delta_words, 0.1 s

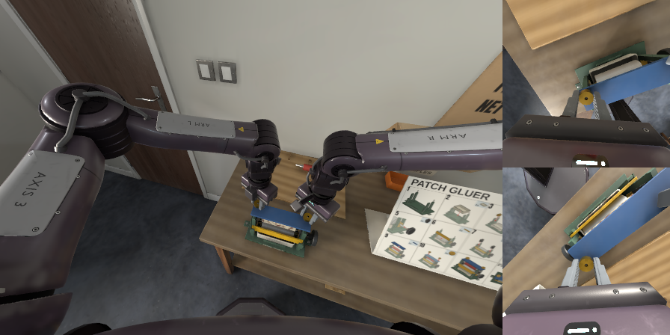R 185 508 260, 0 100 0, -61 0 79, 27. L 23 508 311, 0 100 0, 71 0 -70, 26. Base. Camera 1452, 0 73 69, 100 0 0

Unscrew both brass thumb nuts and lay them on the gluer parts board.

R left 1 near 1 ccw 11 open 15 L up 1 near 1 ccw 11 open 15 B500500500
